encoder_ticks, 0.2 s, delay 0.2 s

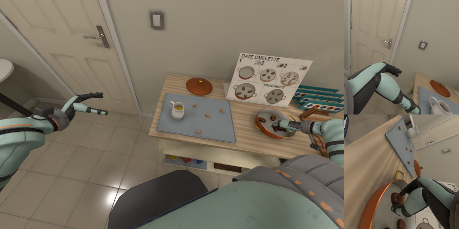R joints -26 50 45 71 119 -81 -80, 204 -703 58, 23 -31 -92, 81 59 0, 13, tips 13 21 104, 13 55 105, 5 38 53. L joints 27 52 -18 133 63 -60 110, 451 107 286, 13 -88 -45, -99 -16 3, 81, tips 13 10 103, 18 -89 104, 3 -89 105. Torso joints 268. Base. Camera 114 -28 606, 54 -22 -81, -34 -94 3
1755,2617,2565,2857,3402,1132,1142,13,13,21,104,13,55,105,5,38,53,2353,2639,1843,3563,2765,1362,3300,81,13,10,103,18,-89,104,3,-89,105,268,0,0,2048

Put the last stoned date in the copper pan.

1796,2592,2545,2805,3377,1144,1088,0,15,31,101,14,45,103,5,38,54,2352,2639,1843,3563,2765,1362,3300,81,13,10,103,18,-89,104,3,-89,105,268,0,0,2048
